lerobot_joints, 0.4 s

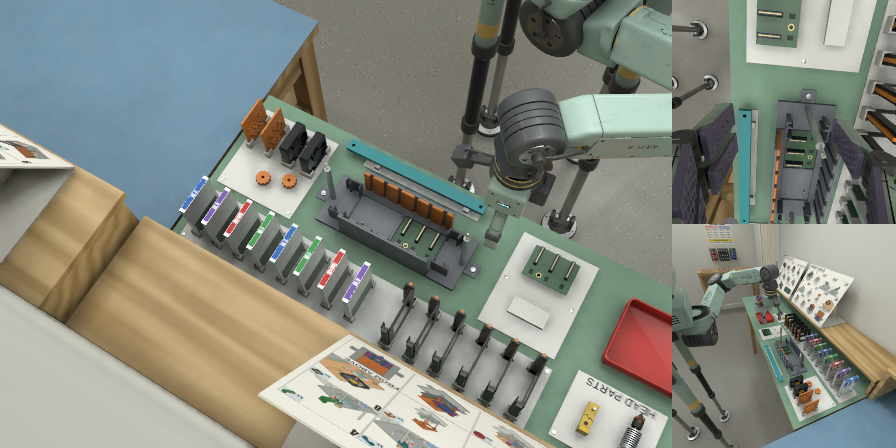R joints -68 106 63 122 61 103 32, 577 15 154, 0 -1 -100, 100 -6 0, 78. Torso joints 594. Base. Camera 1029 35 1146, -33 -22 -92, -39 92 -9
{"j1.pos": -68.2, "j2.pos": 105.9, "j3.pos": 62.9, "j4.pos": 122.3, "j5.pos": 61.4, "j6.pos": 102.6, "j7.pos": 32.1, "grip.pos": 65, "t1.pos": 594.5, "forward.pos": 0.0, "left.pos": 0.0, "turn_left.pos": 0.0}

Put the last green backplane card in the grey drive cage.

{"j1.pos": -73.9, "j2.pos": 104.9, "j3.pos": 65.5, "j4.pos": 124.7, "j5.pos": 63.6, "j6.pos": 100.4, "j7.pos": 71.1, "grip.pos": 65, "t1.pos": 594.7, "forward.pos": 0.0, "left.pos": 0.1, "turn_left.pos": 0.0}
